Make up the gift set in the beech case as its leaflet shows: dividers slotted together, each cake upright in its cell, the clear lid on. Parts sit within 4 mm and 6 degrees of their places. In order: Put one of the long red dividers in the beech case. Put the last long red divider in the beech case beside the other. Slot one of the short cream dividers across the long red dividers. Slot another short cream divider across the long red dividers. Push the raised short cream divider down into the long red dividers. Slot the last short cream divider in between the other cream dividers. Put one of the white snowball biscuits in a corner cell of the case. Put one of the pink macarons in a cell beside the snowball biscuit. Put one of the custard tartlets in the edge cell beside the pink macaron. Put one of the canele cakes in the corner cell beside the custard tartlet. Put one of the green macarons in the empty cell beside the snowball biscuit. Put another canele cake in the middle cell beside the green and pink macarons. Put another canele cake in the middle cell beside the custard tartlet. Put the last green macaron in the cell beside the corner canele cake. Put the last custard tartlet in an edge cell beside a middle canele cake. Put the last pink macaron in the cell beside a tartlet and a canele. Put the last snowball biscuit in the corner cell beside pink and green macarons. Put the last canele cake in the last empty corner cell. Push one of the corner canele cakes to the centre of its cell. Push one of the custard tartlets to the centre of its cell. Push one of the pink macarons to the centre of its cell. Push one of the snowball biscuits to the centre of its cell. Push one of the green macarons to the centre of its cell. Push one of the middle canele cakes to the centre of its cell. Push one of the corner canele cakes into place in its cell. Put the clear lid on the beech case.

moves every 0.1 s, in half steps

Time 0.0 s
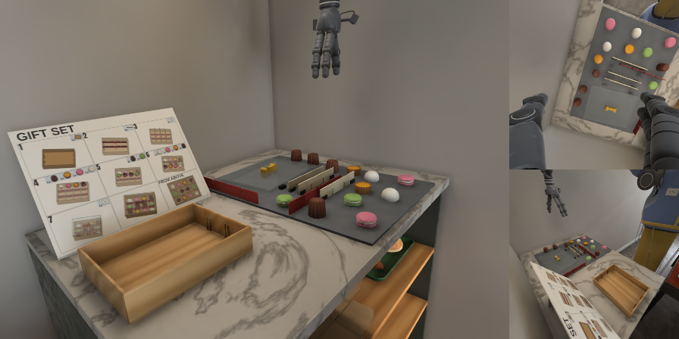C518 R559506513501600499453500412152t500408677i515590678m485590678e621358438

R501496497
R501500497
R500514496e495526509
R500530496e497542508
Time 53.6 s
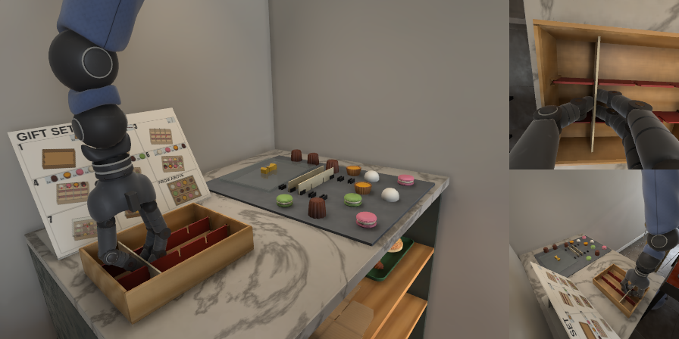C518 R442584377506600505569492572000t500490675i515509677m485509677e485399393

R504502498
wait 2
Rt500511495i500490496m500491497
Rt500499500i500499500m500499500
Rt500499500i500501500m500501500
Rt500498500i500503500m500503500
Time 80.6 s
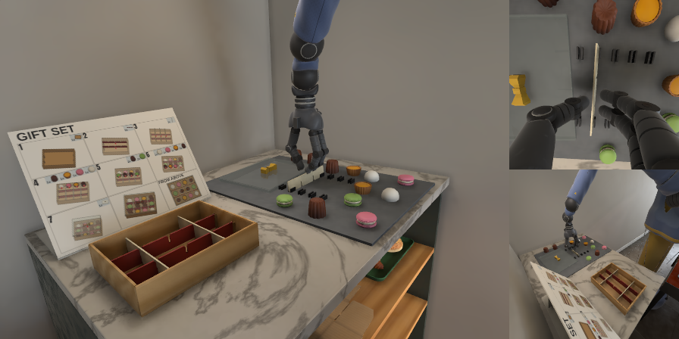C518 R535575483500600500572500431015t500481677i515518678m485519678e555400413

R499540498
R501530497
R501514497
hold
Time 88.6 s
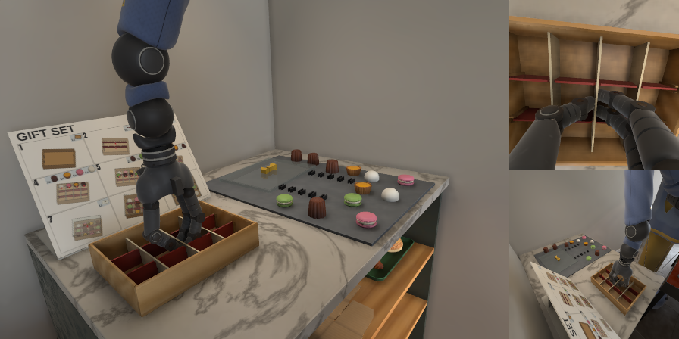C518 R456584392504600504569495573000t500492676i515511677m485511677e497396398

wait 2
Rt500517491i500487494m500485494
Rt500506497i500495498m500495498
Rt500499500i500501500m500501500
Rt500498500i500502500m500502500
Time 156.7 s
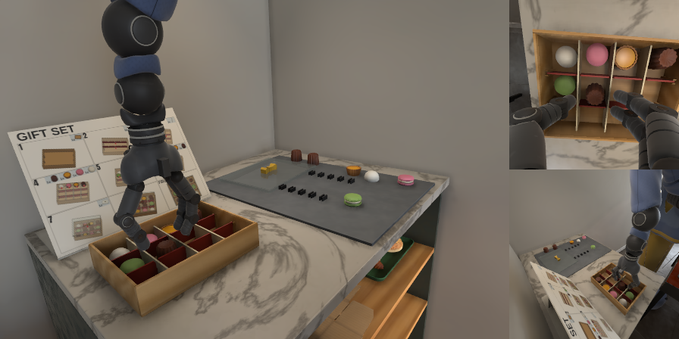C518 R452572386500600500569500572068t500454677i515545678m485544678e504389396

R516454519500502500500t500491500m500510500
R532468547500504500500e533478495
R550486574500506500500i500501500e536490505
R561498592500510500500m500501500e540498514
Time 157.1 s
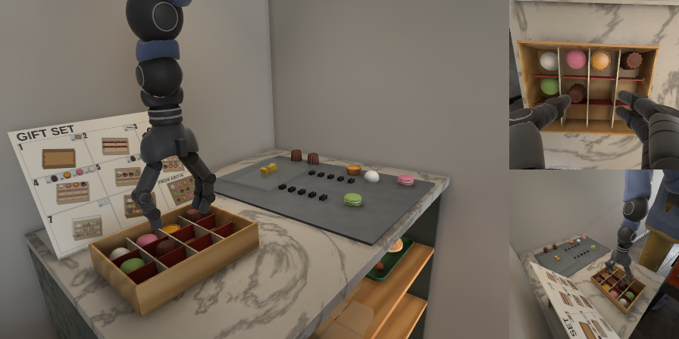C518 R460567398500600500572500569079t500448676i515550678m485550678e512383394

R568500600500512500500
R570498606502514499500
R572496605502514499500
R571496603502516499500
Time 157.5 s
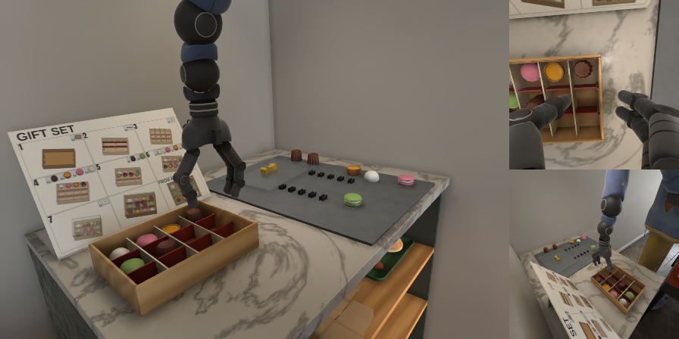C518 R474567420500600500579500562079t500448676i515550678m485550678e522382396

R571498603502518499500
R569500604500518500500
R571498603500518500500
R571498603502518499500
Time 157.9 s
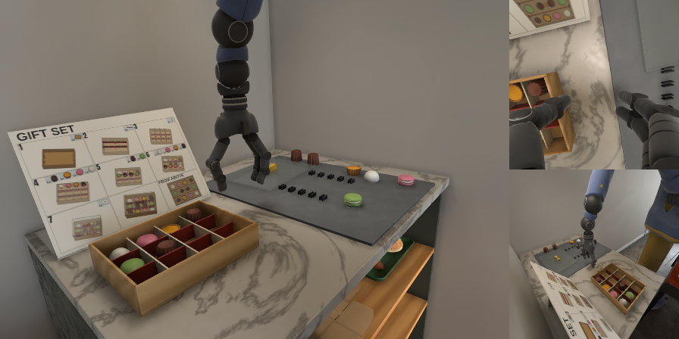C518 R489567442500600499586500550079t500448676i515550678m485550678e530384400

R571498603502518499500
R568498602503520501500
R571498603503520501500
R571498603502520499500
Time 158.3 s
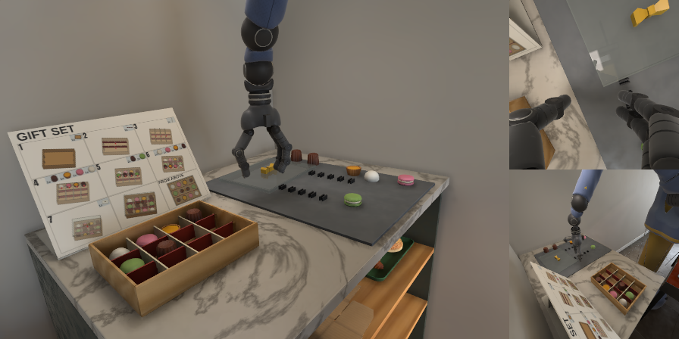C518 R504568465500600500593500538079t500448676i515550678m485550678e536388404

R571498603502520499500
R569498604502520499500
R568498602502518499500
R569500604502518499500
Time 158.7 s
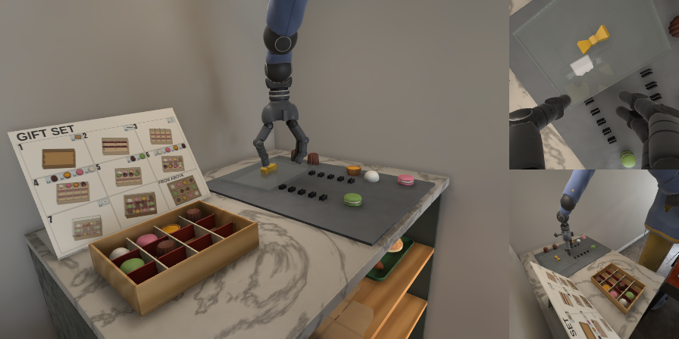C518 R518568487500600499597500524079t500448676i515550678m485550678e541395410

R569498604503518501500
R570498601503516501500
R570496601502516499500
R571498603502514499500
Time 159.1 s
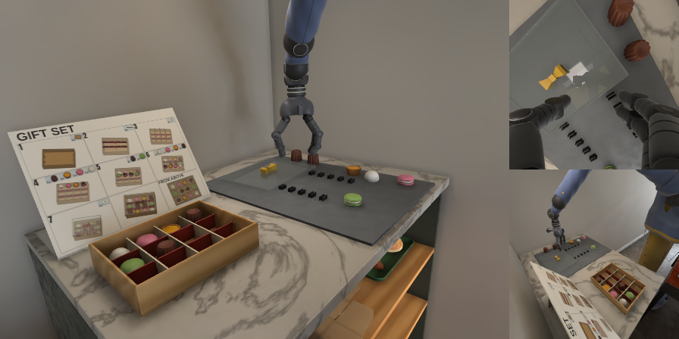C518 R533568510500600499599500512079t500448676i515550678m485550678e546406417

R568500602502512499500
R563498596502512499500
R557498588502510499500
R544496565504506500500
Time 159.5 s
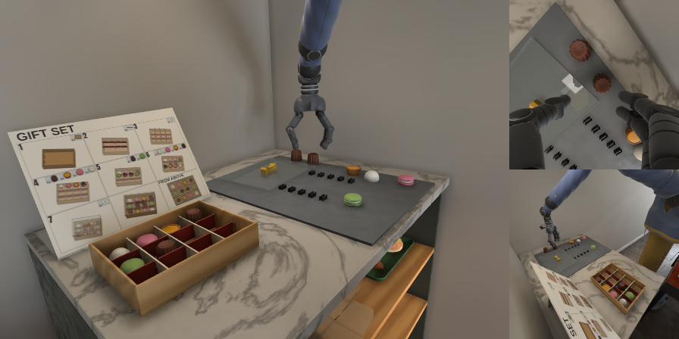C518 R547569530500600499600500504079t500448676i515550678m485550678e550421424

R528498538
R512494516504502498500
R503496501
hold
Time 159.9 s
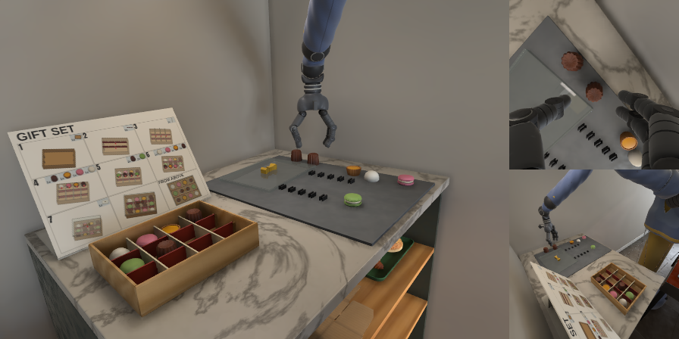C518 R549569533500600500600500503079t500448676i515550678m485550678e551425425

hold
hold
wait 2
R498496496
hold
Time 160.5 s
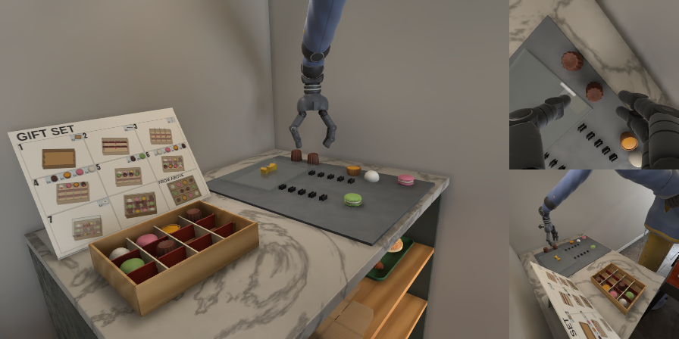C518 R549569533500600500600500503079t500448676i515550678m485550678e551425425

hold
hold
R499502498500510500500t500508500i500492500m500492500
R499508498501522502500t500512500i500488500m500488500
R499516498499534503500t500512500i500488500m500488500
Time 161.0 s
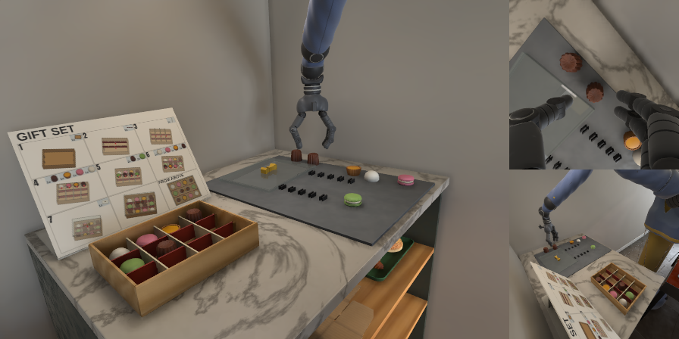C518 R549570533500600500600500495068t500454677i515545678m485545678e552425426

R498522501498538501500t500502500i500499500m500499500
R498532501500526500500t500506499i500495499m500496499
R499536498t500503500i500496500m500497500
R500530496t500505500m500495500
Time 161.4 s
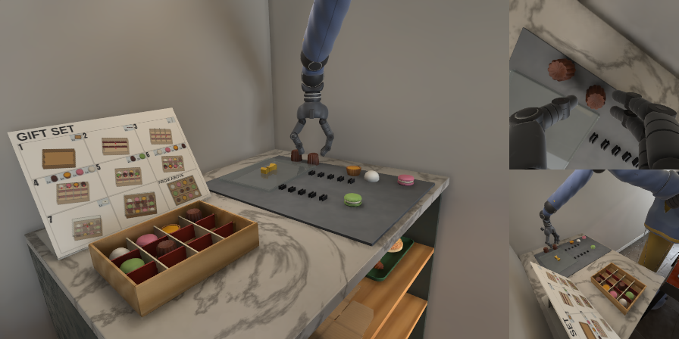C518 R548577534499600500597501477054t500462676i515538678m485538678e554431428

R498524496t500500501i500499500m500500501
R500512496t500508499i500494499m500495499
Rt500501500i500498500m500498500
Rt500505499i500495499m500495499
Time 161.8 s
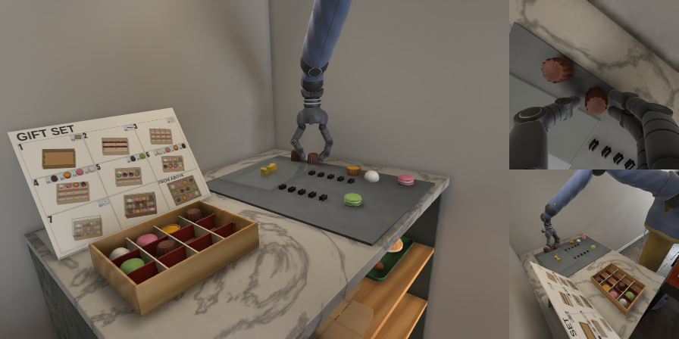C518 R548581534499600500597501477045t500467676i515534678m485535678e554434428

R501496497t500497500i500501500m500500501
hold
hold
Rt500509501i500492501m500492500
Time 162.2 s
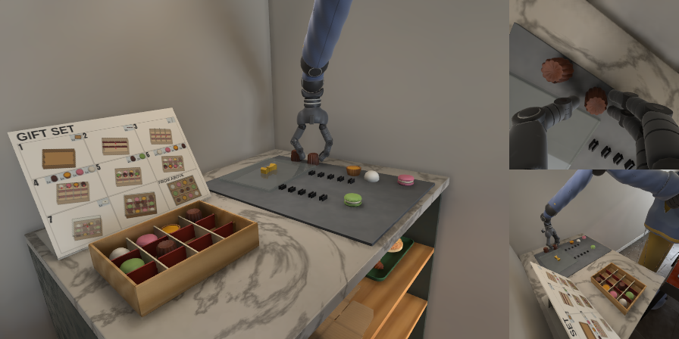C518 R548581534499600500597501477047t500464676i515534678m485535678e554434428

Rt500511501i500489501m500487500
Rt500511500i500488500m500487499
Rt500502499i500498499m500497499
Rt500509496i500494497m500494497
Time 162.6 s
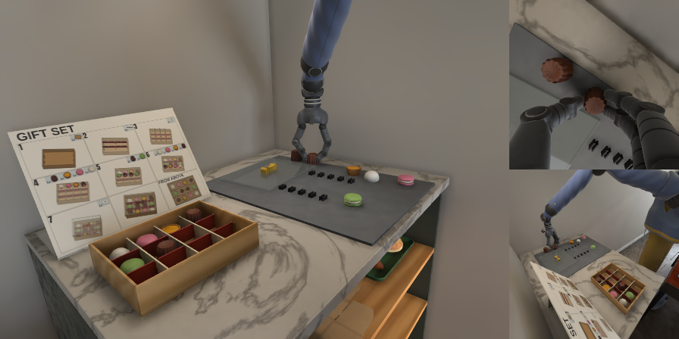C518 R548581534499600500597501477032t500472677i515526678m485526678e554434428

Rt500517494i500489496m500489496
Rt500520492i500486495m500486495
hold
R501484497t500518493m500485495
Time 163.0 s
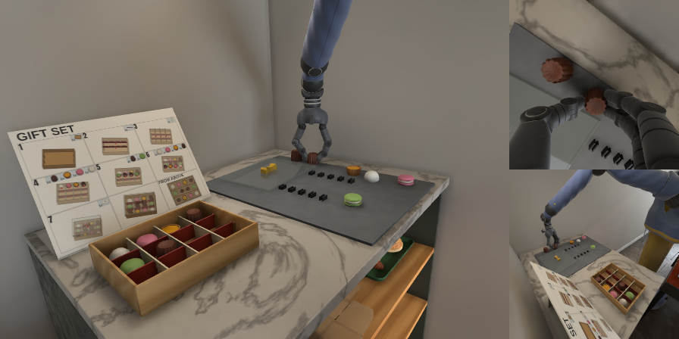C518 R548580534499600500597501477028t500475676i515526678m485526678e554434428

R501466497i500485496
R501452497
R500448496
R498460496
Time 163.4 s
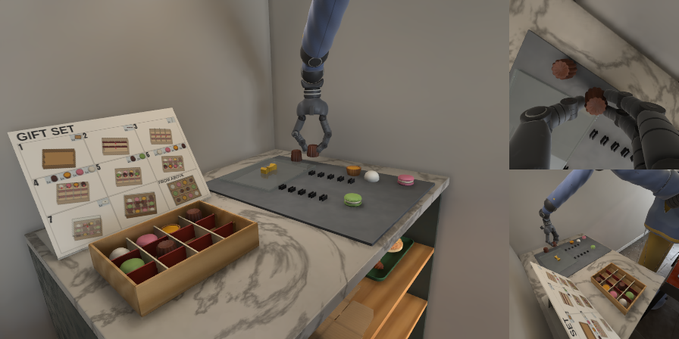C518 R548571534500600500597500477028t500475676i515525678m485526678e554428427

R499478498
R499496498
Re503528510
hold
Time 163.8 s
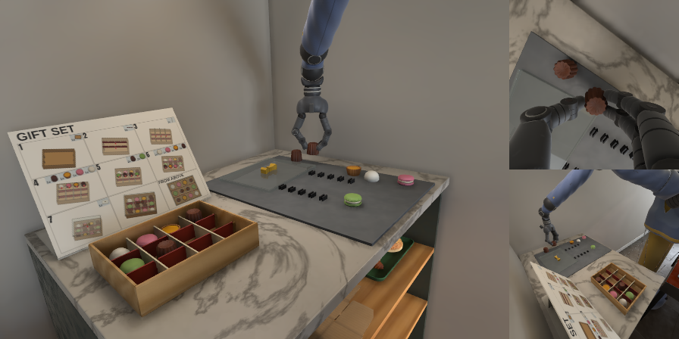C518 R548571534499600500597501477028t500475676i515525678m485526678e555427426

hold
hold
hold
R496482493
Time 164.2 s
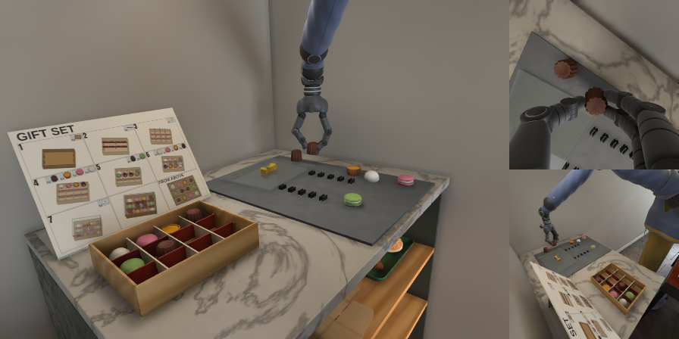C518 R548570534499600500597501477028t500475676i515525678m485526678e555427426

R491468482
R476458456500502500500
R457458427500504500500
R442470406500506500500
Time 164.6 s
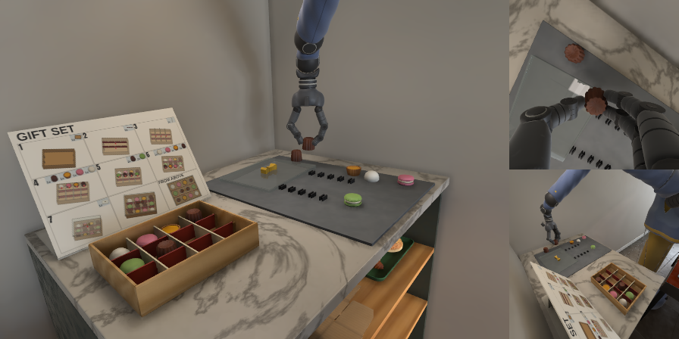C518 R542563523500600501597501476028t500475676i515525678m485526678e554415422

R433484397498508501500
R432494395497510499500
R432498395497512499500e497468481
R432498393498512501500
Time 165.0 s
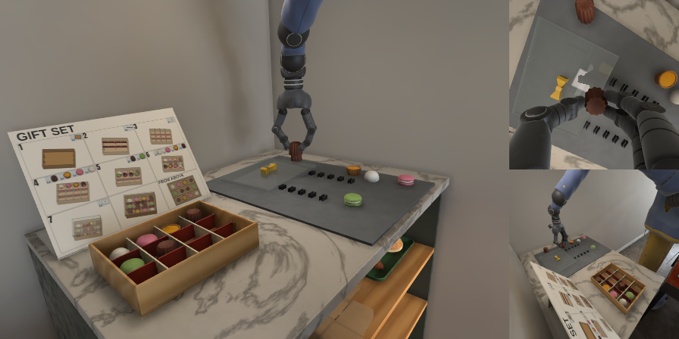C518 R527562501500600501595500468028t500475676i515525678m485526678e554402414

R431498392498512501500
R432496391498514501500
R432496391498516501500
R432498393498516501500
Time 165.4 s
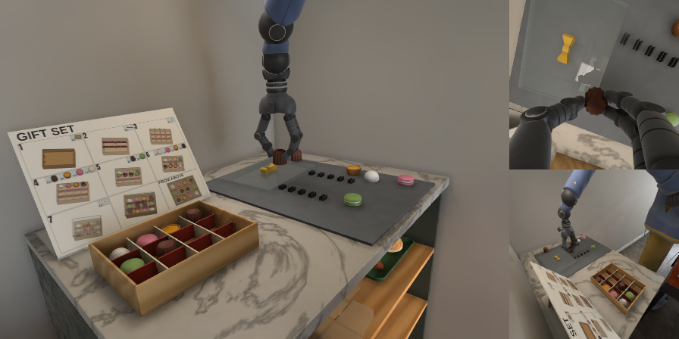C518 R512562478500600501591501458028t500475676i515525678m485526678e555394409

R432498393497514499500
R432498395497514499500
R433498392498516501500
R432496391498516501500
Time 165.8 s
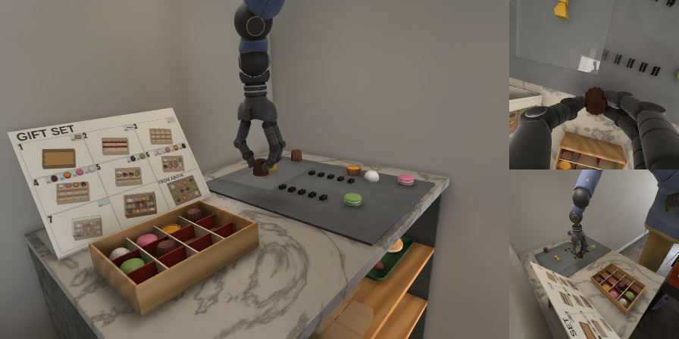C518 R498562456500600501586500448028t500475676i515525678m485526678e554390407

R433496392498516501500e490510507
R433498392498514501500e487516511
R433498392498514501500e479518512
R432498391497514499500e474520515
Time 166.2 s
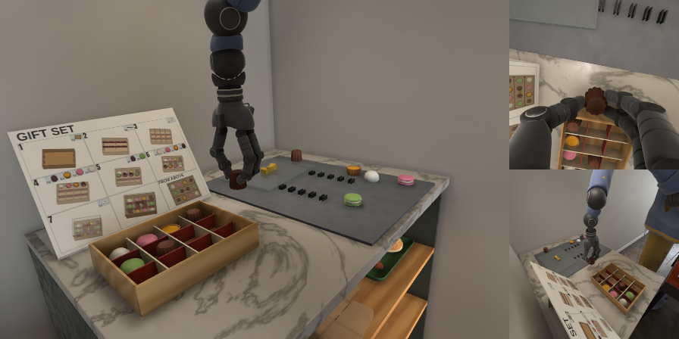C518 R483562434500600501579500439028t500475676i515525678m485526678e552390407

R433498392497512499500
R433498392498512501500
R434498394498510501500
R438506397498510501500
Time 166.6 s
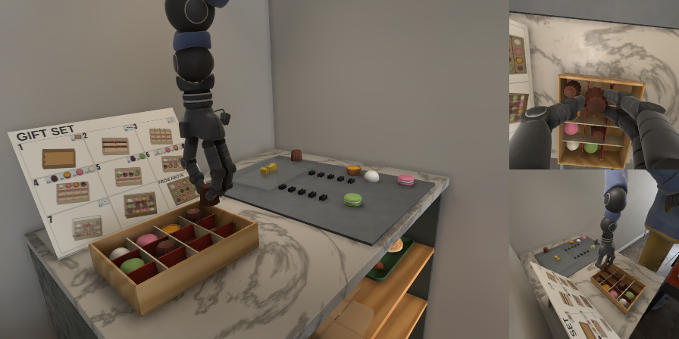C518 R468562411500600500574500433028t500475676i515525678m485526678e546394410

R443512408500508500500
R460514433
R477512458498502501500
R492506479
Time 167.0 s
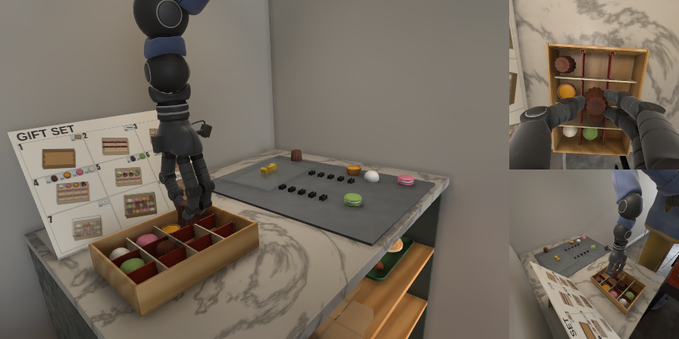C518 R460566399500600500571500430028t500475676i515525678m485526678e538401413

R499500494
Rt500517494i500485495m500484495
hold
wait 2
R504496498
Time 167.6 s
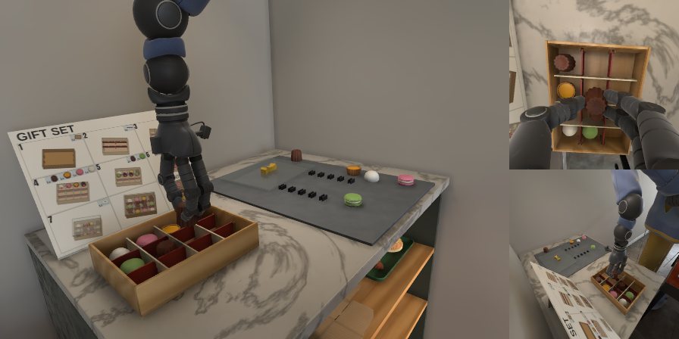C518 R460566399500600500572500430028t500475676i515525678m485525678e537402414

hold
R504496500
hold
hold
hold
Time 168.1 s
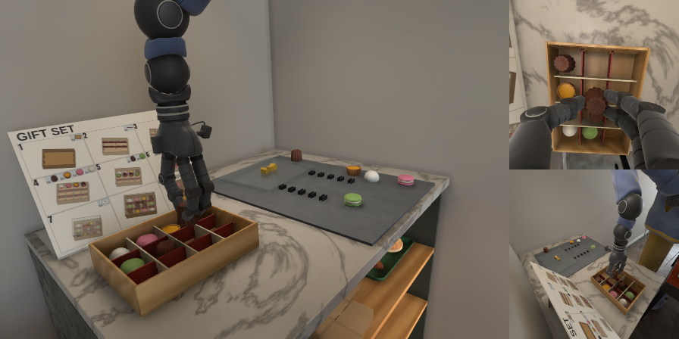C518 R461566399500600500572500430028t500475676i515525678m485525678e538401414

R503508496
R503522496
R503532496
R504534498
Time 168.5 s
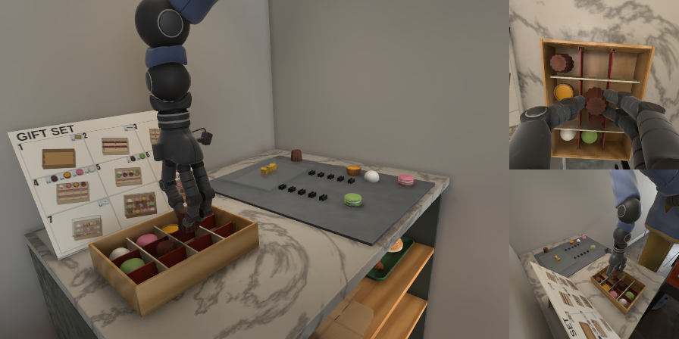C518 R461570399500600500572500430028t500475676i515525678m485525678e536405415

R504530498503500501500
R503522496
R501510497
hold
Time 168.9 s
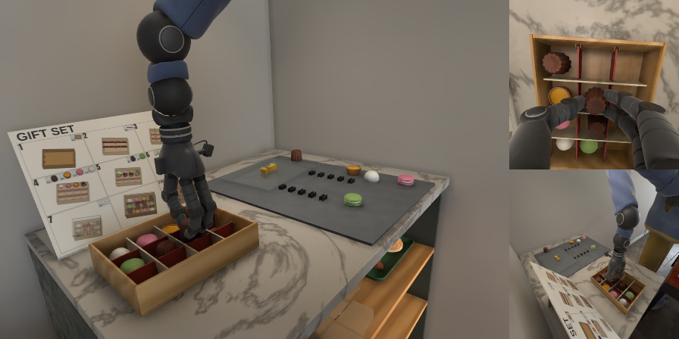C518 R461576399500600501572500430028t500475676i515525678m485525678e533409417

R504498498
hold
Rt500513496i500488496m500488496
Rt500504499i500496499m500496499
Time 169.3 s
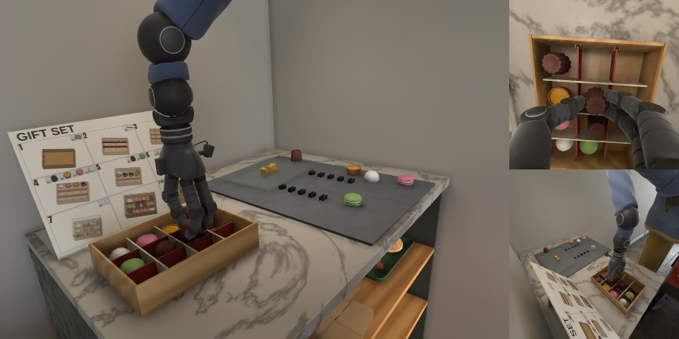C518 R461576399500600501572501430028t500474676i515525678m485525678e533409417

R501494497t500499500i500501500m500501500
Rt500498500i500502500m500502500
R502494499t500497500i500504500m500504500
R502494499t500497500i500504500m500504500
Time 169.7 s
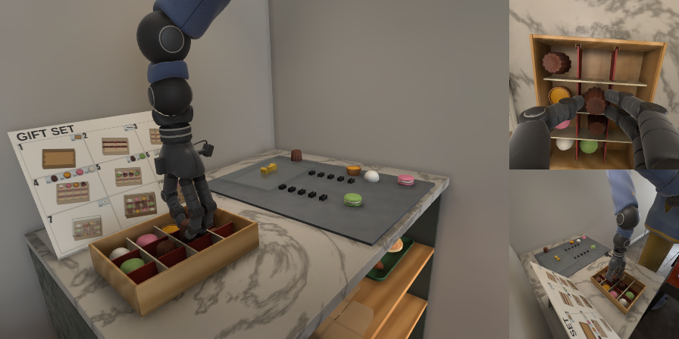C518 R461576399500600501572501430033t500471676i515528678m485528678e534409417

R502492499t500488500i500513500m500512500
R504482498t500480500i500519500m500519500
R504470498t500480500i500519500m500519500
R512458501
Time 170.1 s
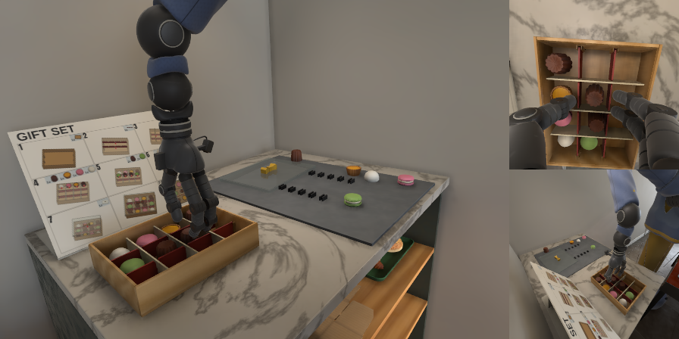C518 R461573399500600501572501430067t500454676i515544678m485544678e535406416

R524454508
R552468519
R579486533
R601498542
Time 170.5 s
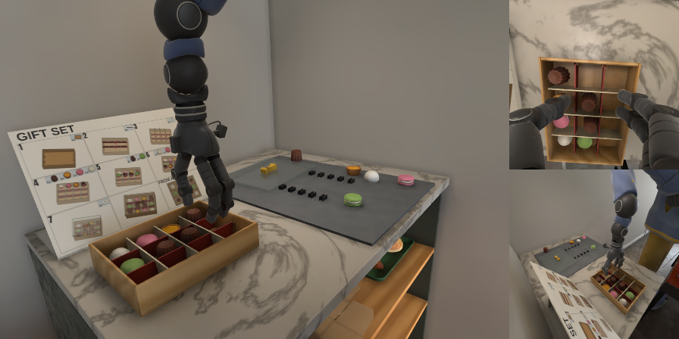C518 R471567403500600501572501430079t500449676i515550678m485550678e544397412

R611500548
R615500548
R616500545
R617500547499498498500
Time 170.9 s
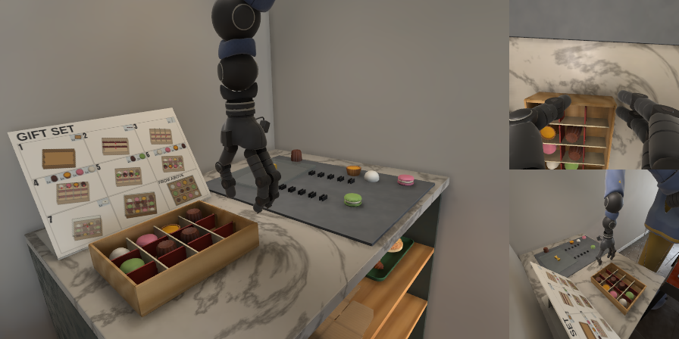C518 R494567413500600500572501430079t500448676i515550678m485550678e557389406

R615498548
R613498549
R613500547
R614500546
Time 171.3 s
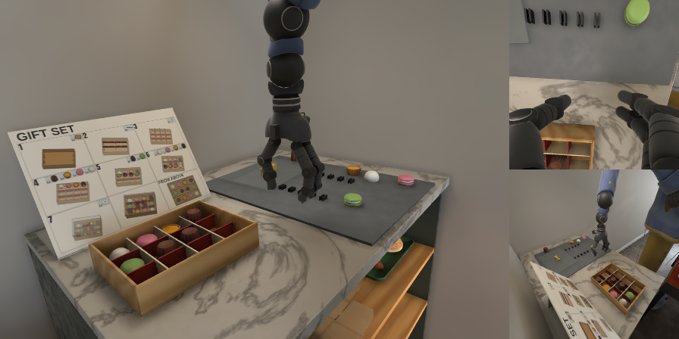C518 R519568423500600500572500431079t500448676i515550678m485550678e569384401

R614500546
R615500548
R615500548
R608500542500498500500
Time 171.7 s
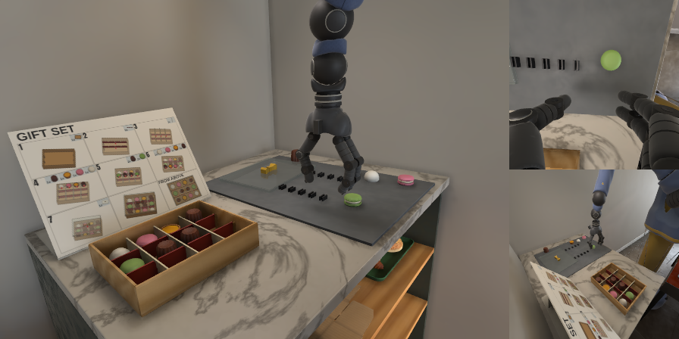C518 R543568433500600500572500431079t500448676i515550678m485550678e579382397

R597498539
R570498528
R545498518
R519498506501500497500
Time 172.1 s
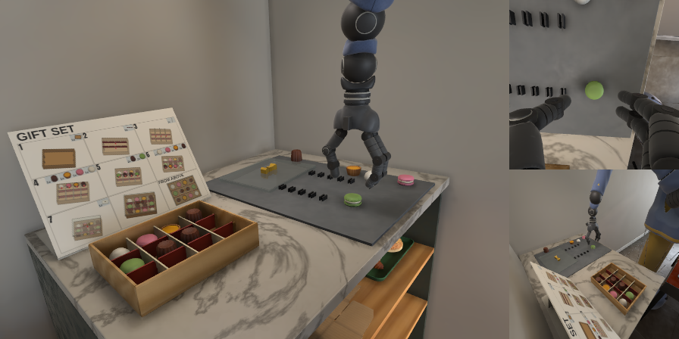C518 R559569440499600499573500432079t500448676i515550678m485550678e585382395

hold
R498498496
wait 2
R499496498
R496496497
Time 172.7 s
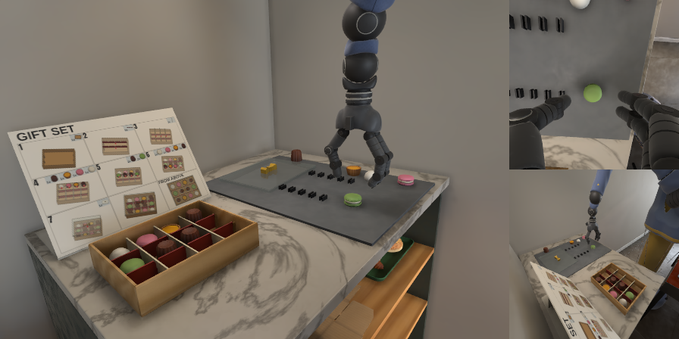C518 R560569440500600500573500431079t500448676i515550678m485550678e584382395

hold
R496496497
hold
hold
hold
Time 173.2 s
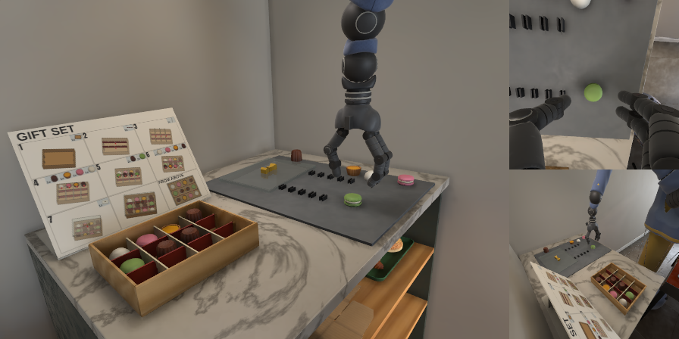C518 R560568440500600500573500431079t500448676i515550678m485550678e584382395

R496508497t500509500i500492500m500492500
R493520499t500512500i500488500m500488500e501528524
R493530499t500512500i500488500m500488500
R493534499t500503500i500498500m500498500
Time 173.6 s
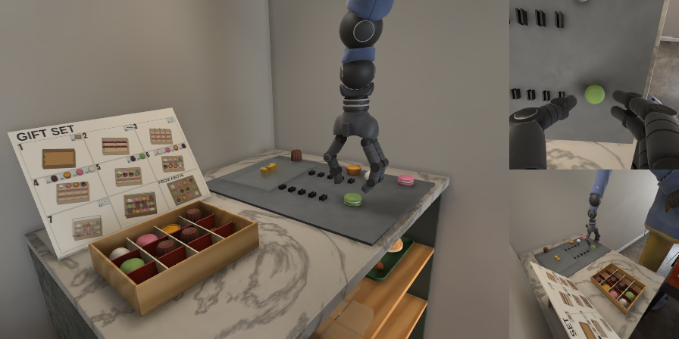C518 R559574440500600500573500431057t500460676i515539678m485540678e584385398

R495538498t500509499i500493499m500493499
R496542497t500502500i500498500m500498500
R499540498t500508499i500493499m500493499
R499532498t500498500i500500501m500500501
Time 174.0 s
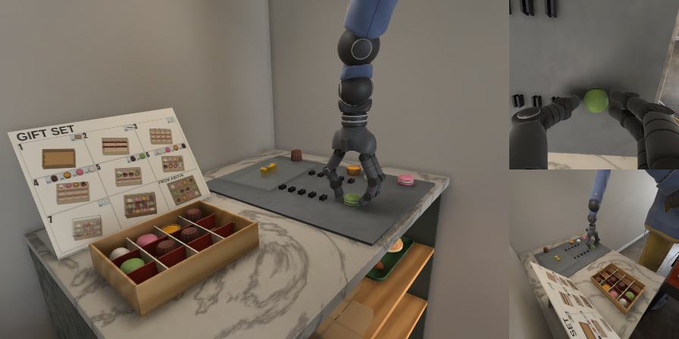C518 R558583440500600499573500431048t500465676i515535678m485535677e583392404

R501516497i500501500
Rt500496501
Ri500501500
hold
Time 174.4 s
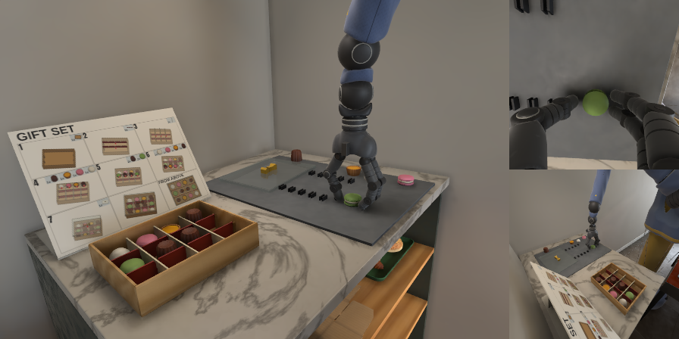C518 R558584440500600500573500431053t500461677i515537678m485537678e582394405

Rt500504500i500496500m500495500
Rt500512500i500488500m500487500
Rt500512500i500488500
Rt500508500i500493500m500498499
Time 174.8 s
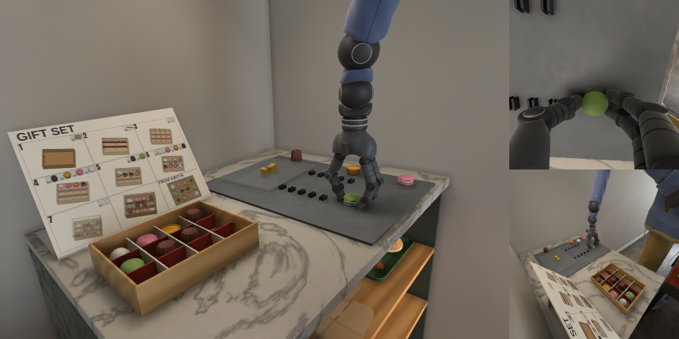C518 R558584440500600500573500431036t500470677i515529678m485528679e582394406

Rt500505498i500497499m500496498
Rt500512495i500492497m500490496
Rt500516494i500488496m500486496
Rt500512496i500490497m500489497
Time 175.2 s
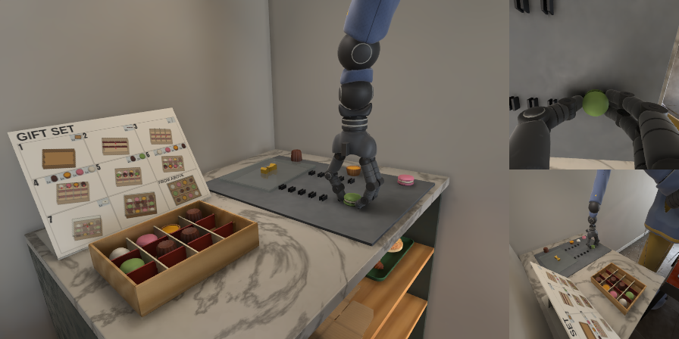C518 R558584440500600500573500431033t500472676i515528678m485527678e582394406

R498494496t500513496i500489497m500488497
R498478496
R499460498t500514496
R499450498i500488497m500488497
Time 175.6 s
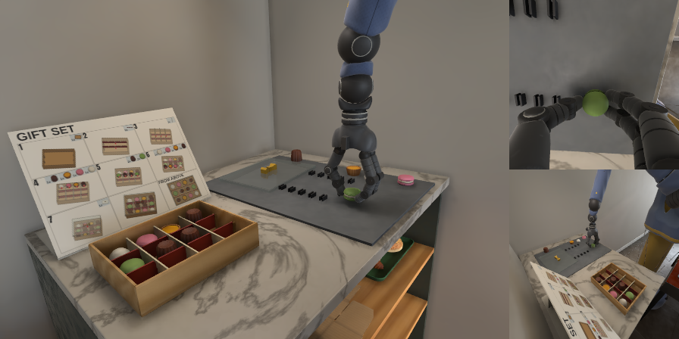C518 R558579440500600500573500431033t500472676i515528678m485527678e582391403

R501452497
R499470498t500515495i500488496m500487497
Ri500488496
Rt500516495
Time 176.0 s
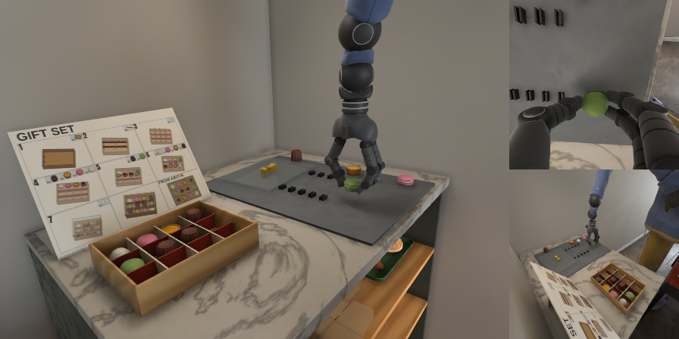C518 R558574440500600500573500431033t500471676i515528678m485527678e583386399

Ri500487496m500487496
Rt500517494
Rm500486496
R500496496i500486496
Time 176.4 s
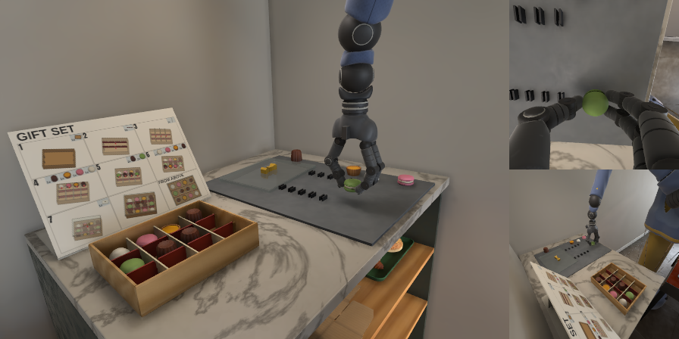C518 R558574440500600500573500431033t500471676i515528678m485527678e583386399

R500496496t500518494
Rm500485496
hold
hold
R493484495e504500500
